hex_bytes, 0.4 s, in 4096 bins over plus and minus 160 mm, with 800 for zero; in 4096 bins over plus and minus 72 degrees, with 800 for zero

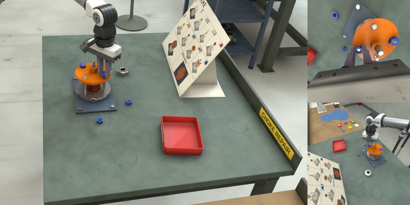R -106 769 1112, 0 100 0, -84 0 54, 21. Base. Camera 896, 6 62 78, 100 -10 0

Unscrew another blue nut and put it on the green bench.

80580A7EA8078042A5FF3800800800
